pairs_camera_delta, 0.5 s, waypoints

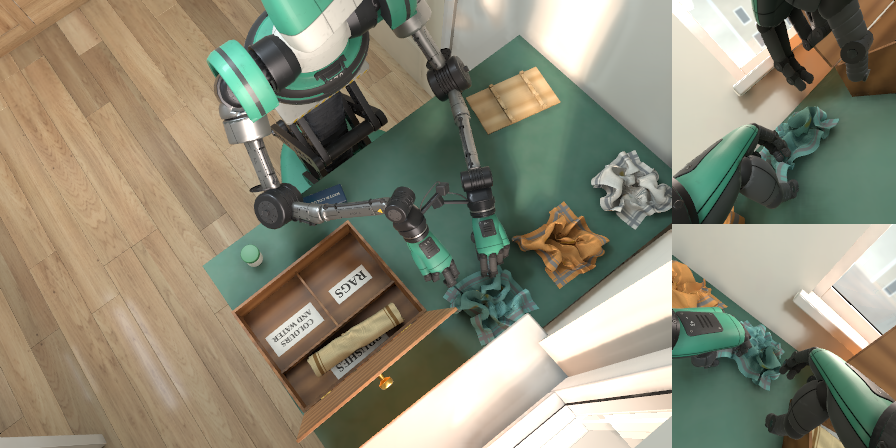R 243 102 1322, 18 40 90, 57 70 -43, 60, tips 15 10 124, 24 84 126, 6 84 125, -10 40 66, -22 39 60. L 367 100 1392, 19 65 74, -14 -73 67, 34, tips 15 -23 125, 23 -71 125, 6 -71 126, -10 -40 66, -21 -39 60. Base. Camera 2203, -12 -33 -93

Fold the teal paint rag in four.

R: position x=+0 y=+1 z=+0 grip=+1 thumb thumb_x=+0 thumb_y=+0 thumb_z=+0 index index_x=+0 index_y=+1 index_z=+0 middle middle_x=+0 middle_y=+0 middle_z=+0 ring ring_x=+0 ring_y=+0 ring_z=+0 little little_x=+0 little_y=+0 little_z=+0 | L: position x=+9 y=+10 z=-4 grip=+1 thumb thumb_x=+1 thumb_y=+0 thumb_z=+0 index index_x=+0 index_y=+0 index_z=+0 middle middle_x=+0 middle_y=+0 middle_z=+0 ring ring_x=+0 ring_y=+0 ring_z=-1 little little_x=+0 little_y=+0 little_z=+0 | base forward=+0 left=+0 turn_left=+0.0
